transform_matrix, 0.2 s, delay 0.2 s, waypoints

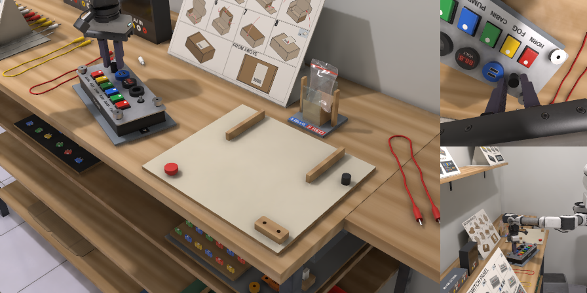R 711 211 74, -1 0 -100, -41 91 1, 24. Base. Camera -36 -823 736, 59 54 -60, 66 -75 -4
matrix: -0.912 -0.410 -0.009 0.711 -0.410 0.912 0.004 0.211 0.007 0.008 -1.000 0.074; gripper: 0.024
base: 0.000 0.000 0.000

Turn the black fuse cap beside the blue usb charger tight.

matrix: -0.912 -0.410 -0.009 0.710 -0.410 0.912 0.004 0.211 0.007 0.008 -1.000 0.074; gripper: 0.000
base: 0.000 0.000 0.001
